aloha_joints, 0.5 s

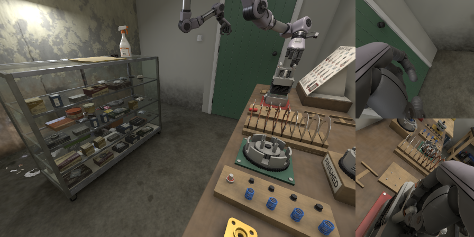R joints 25 1 53 -23 -107 138, 443 -369 1033, 0 0 -100, -77 -64 0, 6, tips 14 35 124, 21 59 125, 5 54 125, -12 43 55, -28 40 51. L joints -5 14 126 10 -83 8, 430 316 1196, 0 0 -100, -100 0 0, 13, tips 15 -27 109, 23 -66 110, 5 -43 74, -11 -40 66, -27 -37 59. Torso joints 772. Base. Camera -475 -995 1143, 30 84 -46, 94 -33 1
[-0.094, 0.245, 2.201, 0.181, -1.450, 0.148, 0.14, 0.015, -0.027, 0.109, 0.023, -0.066, 0.110, 0.005, -0.043, 0.074, -0.011, -0.040, 0.066, -0.027, -0.037, 0.059, 0.443, 0.021, 0.921, -0.401, -1.861, 2.412, 0.07, 0.014, 0.035, 0.124, 0.021, 0.059, 0.125, 0.005, 0.054, 0.125, -0.012, 0.043, 0.055, -0.028, 0.040, 0.051, 0.772, 0.000, 0.000, 0.000]

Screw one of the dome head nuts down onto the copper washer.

[-0.094, 0.244, 2.200, 0.181, -1.450, 0.148, 0.14, 0.015, -0.027, 0.108, 0.023, -0.066, 0.110, 0.005, -0.043, 0.074, -0.012, -0.040, 0.065, -0.027, -0.038, 0.059, 0.361, -0.001, 1.028, -0.522, -1.771, 2.180, 0.17, 0.015, 0.029, 0.124, 0.022, 0.065, 0.126, 0.005, 0.060, 0.125, -0.012, 0.043, 0.056, -0.027, 0.040, 0.051, 0.772, 0.000, 0.000, 0.000]
